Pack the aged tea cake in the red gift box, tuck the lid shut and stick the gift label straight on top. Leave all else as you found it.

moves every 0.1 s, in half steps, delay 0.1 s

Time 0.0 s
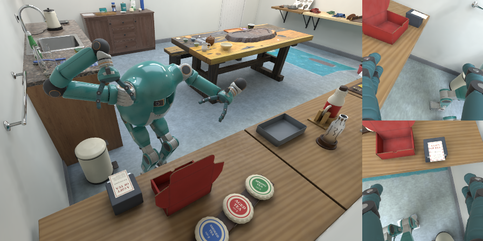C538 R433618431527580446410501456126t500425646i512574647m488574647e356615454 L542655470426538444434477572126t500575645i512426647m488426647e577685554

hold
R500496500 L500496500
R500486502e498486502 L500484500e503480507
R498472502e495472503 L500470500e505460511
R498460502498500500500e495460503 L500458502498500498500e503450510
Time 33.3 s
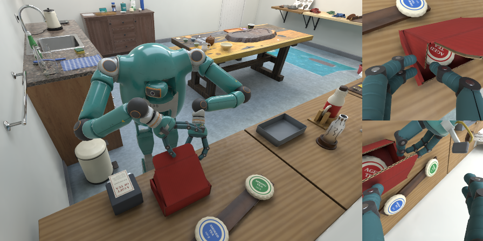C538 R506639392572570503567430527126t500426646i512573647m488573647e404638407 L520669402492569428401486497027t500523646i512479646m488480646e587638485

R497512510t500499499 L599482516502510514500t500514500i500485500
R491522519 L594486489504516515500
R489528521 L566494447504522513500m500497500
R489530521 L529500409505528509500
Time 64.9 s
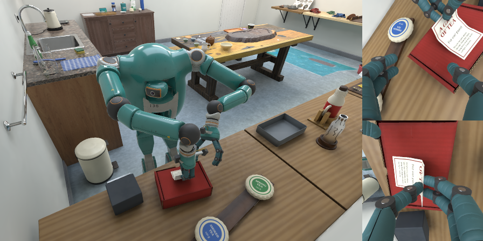C538 R507669375496599510537511408000t500494645i512508646m488506647e444611406 L529667393481567428423535553080t500549645i512452646m488452647e592631488

R501518494
hold
hold
hold
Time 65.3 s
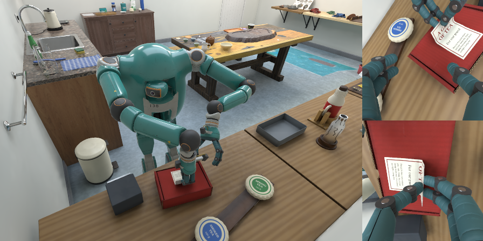C538 R507673374496599510537511408000t500494645i512508646m488506646e446612407 L529667393481567428423535553080t500549645i512452646m488452647e592631488

hold
R502502498 L483508491497494504500
R503504496 L464516483493486509500
R503504496 L453522477490482511500
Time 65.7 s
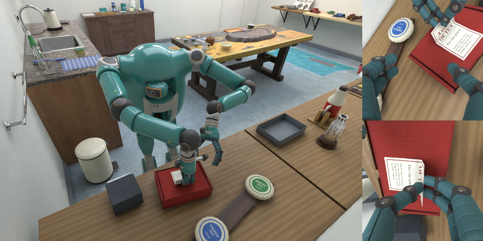C538 R507673373496599510537511408000t500494645i512508646m488506646e446612407 L527667392482566427421534551080t500549645i512452646m488452647e591632488

R505504497 L453522475491482509500
R505504497 L459526478493486507500
R505504497 L466528483495490507500
L477526489495494503500
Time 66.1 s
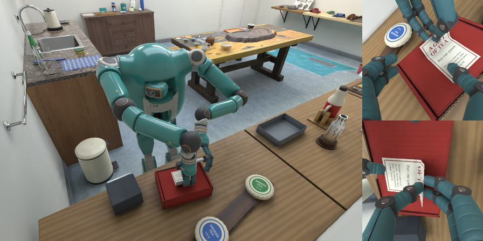C538 R508674373496599510537511408000t500494645i512508646m488506647e448613408 L517672387486560421413531539080t500549645i512452646m488452647e581644482

R502504498 L485522492
R502504498 L491522493
R502504498 L493522495
R502502498 L496516497
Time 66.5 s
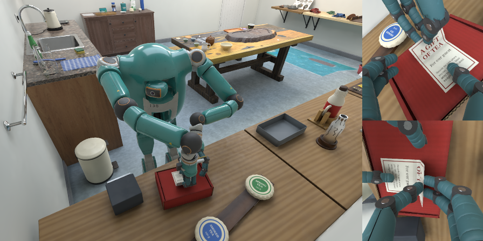C538 R508675372496599510537511408000t500494645i512508646m488506647e449613408 L514677385488558420412531536079t500549645i512452646m488452647e577649481

hold
Lt500504501
Lt500505501
Rt500506497i500496499m500494498 Lt500506501
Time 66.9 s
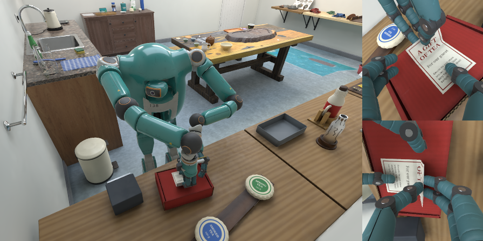C538 R509675372496599510537511408000t500494645i512508646m488506647e450613409 L513678384487558420412530536076t500545645i512452646m488452647e576650481

Rt500502499i500499499m500498499 Lt500507500
Rt500499500i500501500m500501500 Lt500507500
Rt500498500i500502500m500502500 Lt500507500
Rt500496500i500503500m500504500 L504514501t500507500
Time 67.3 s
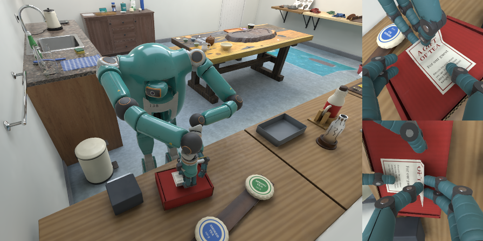C538 R509675372496599510537511408000t500493645i512509646m488507647e450613409 L513678384486558420412529536077t500547645i512452646m488452647e576650481

Rt500495500i500504500m500505500 Lt500507500
Rt500490500i500509500m500512500 Lt500507500
Ri500509500m500513500 Lt500508500
Rt500494500m500511500
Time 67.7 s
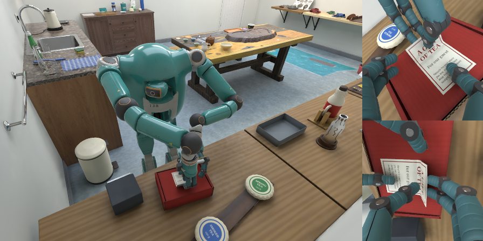C538 R508676372496599510537511408013t500485645i512516646m488514646e449613409 L513678384486558420411529536078t500548646i512452646m488452647e576650481

Ri500504500m500508500 L502514500
R503496496498500500500 Lt500508500
R503498496494500499500 L502514500503500496500
R503502494490500497500m500503500
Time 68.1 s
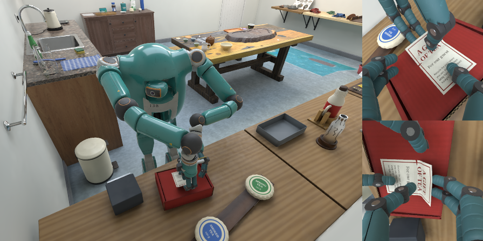C538 R509676372496599510537510408023t500481645i512522647m488521647e449613409 L513677384486558420411529536079t500548646i512452646m488452647e576650481

R503504490487498494500i500499500m500502500
R504506488485498494500m500501500 Lt500508499
R504506486483500493500i500498500m500499500
R502510484483500493500i500496500m500497500e475498490
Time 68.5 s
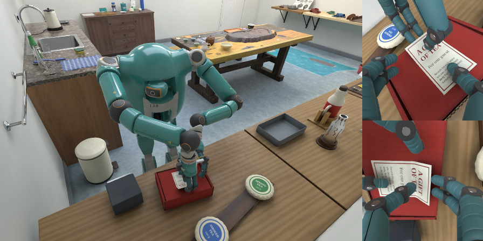C538 R509677371500600499538499407024t500481645i512522647m488522646e444614406 L513677384486558420411529536080t500549645i512452646m488452647e576650481

R502508484483500493500m500496500
R504504486485500494500
R504504486487500494500
R502502486489500494500
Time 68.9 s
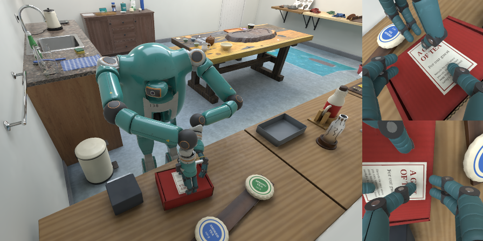C538 R510678367505599487537486408020t500481645i512518647m488518646e439614405 L513677384486558420411529536080t500549645i512452646m488452647e576650481

R501502492492500497500
Lt500507500
hold
L500514502
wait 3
R500498498
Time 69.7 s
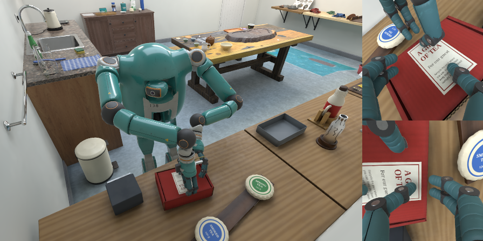C538 R511679366507598482537481409020t500481645i512518647m488518646e437615404 L513678384486558420411529536080t500549645i512452646m488452647e576650481

hold
hold
hold
R497504506502492484500
R496508512505486468500 Lt500508501
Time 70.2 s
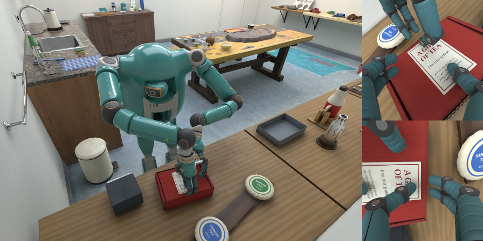C538 R511678366507598482537481409020t500481645i512518647m488518646e438614404 L513678384486558420411529536079t500549645i512452646m488452647e576650481

R490512517505488464500
R489512519507490465500
R490514511507490465500
R494518501505490468500t500497501 Lt500508499
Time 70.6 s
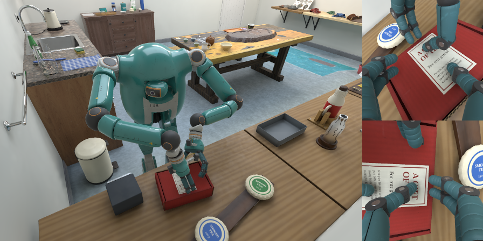C538 R510679369533594487539475411018t500483645i512518647m488518646e420621401 L513677384486558420411529536079t500549646i512452646m488452647e576649481

R500516488504492472500
R506516475501492476500t500494502
R509518469501494482500t500494503 L500512500t500509499
R506520471500496486500 L500510502
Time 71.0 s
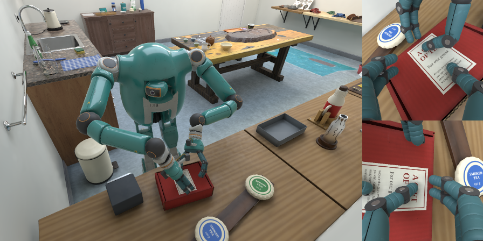C538 R510679368553584493538468413017t500484644i512518647m488518646e411628403 L513677384486558420411529536079t500548646i512452646m488452647e576650481

R503522478t500494503 L499508508
Rt500494503 L496506514
Rt500493503 L496506514t500507499
Lt500505499
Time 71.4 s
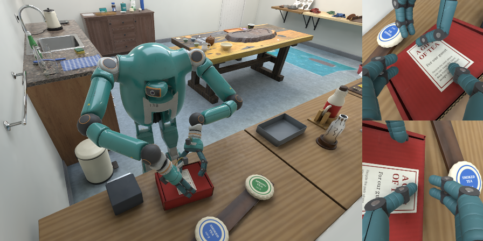C538 R511679365560580494537466414018t500483644i512518647m488518646e411630403 L512677386487558420411529536082t500552646i512452646m488452647e576650481

Rt500493503 L506506489
Rt500493504 L512506469t500502500
L516506456
Rt500492504 L519506452t500497501
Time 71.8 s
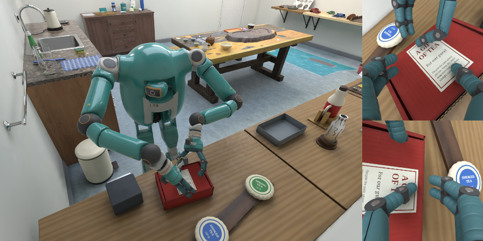C538 R511679365560580494537466414018t500482645i512518647m488518646e411630403 L513677384486558420412529536086t500556645i512452646m488452647e576649480

Rt500492503 L518506456t500496501
L518506462t500495501
Rt500490503 L512506475t500494501
Rt500488503 L506506489t500494500
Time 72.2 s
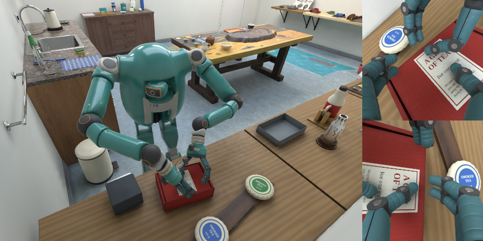C538 R511679364560580494537466414016t500484645i512518647m488518646e411630403 L516677376486559420412529537084t500554645i512452646m488452647e575646476

Lt500495500
Rt500487503 Lt500496500
R498518500t500483503i500503500m500503500 L504502499t500502500i500495500m500495500
R496500501500498502500t500473502i500512500m500512500 L505486505t500504501
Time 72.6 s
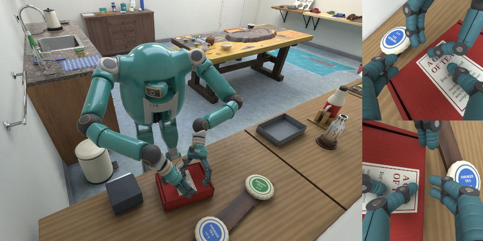C538 R511679364560580494537465414017t500484645i512518647m488518646e411630403 L516677375487559420412530536079t500548645i512452646m488452647e574646476

R489476505500496500500t500461500i500520500m500520500e484482496 L511466510500502498500t500505501
R466456509498492498500t500463498 L525452520502506498500t500504500i500498500
R440444510497486495500t500483498m500510500 L542452530504510501500
R421450513496482497500t500507500 L556456534506514501500
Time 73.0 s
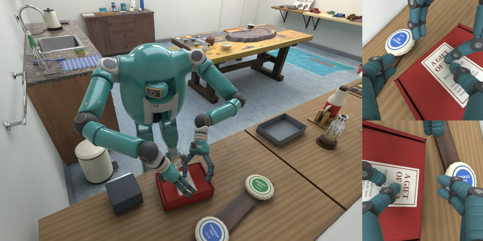C538 R508673364561579495539464415067t500450646i512534647m488534647e406626402 L519671377486559421413530538088t500553646i512448646m488448647e579642477

R413454514494480497500t500515501 L564462535506516501500
R411454513494478497500t500513501 L562464535506514501500
R413456514494480497500t500507500 L556466532506514501500
R428464512496484497500 L547472525506512501500
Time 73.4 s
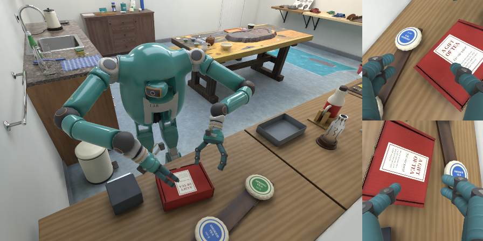C538 R489662367563577500550459424063t500458646i512538647m488538647e388622405 L532662385477562425417528548089t500554646i512448646m488448647e591630487

R448476509498486498500 L534482519504508501500
R473490504 L519494509
R492500501500498500500 L506500503
hold
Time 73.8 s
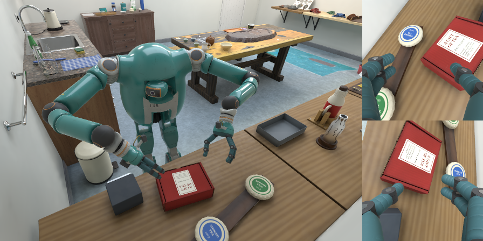C538 R478655369565576504556456430060t500460645i512538647m488538647e378620408 L539657389473564428420527554089t500554646i512448646m488447647e596622494

R502502498
hold
hold
hold
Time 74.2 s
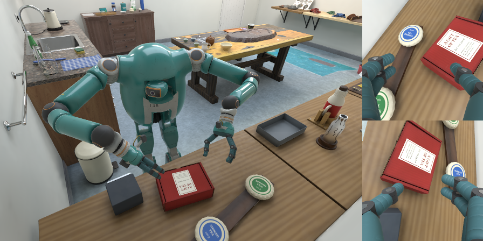C538 R478655369565576504556456430060t500460645i512538647m488538647e378620408 L539657389473564428420527554089t500554646i512448646m488447647e596622494

hold
hold
hold
hold
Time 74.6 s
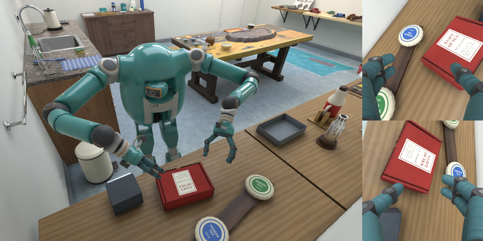C538 R478655369565576504556456430060t500460645i512538647m488538647e379620408 L539657389473564428420527554089t500554646i512448646m488447647e596622494

hold
hold
hold
hold
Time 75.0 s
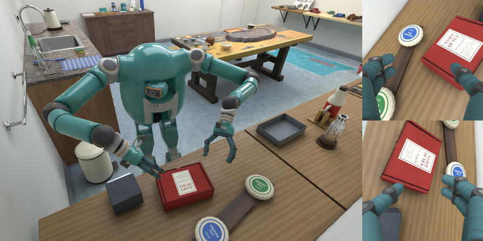C538 R478655369565576504556456430060t500460645i512538647m488538647e379620408 L539657389473564428420527554089t500554646i512448646m488447647e596622494

done
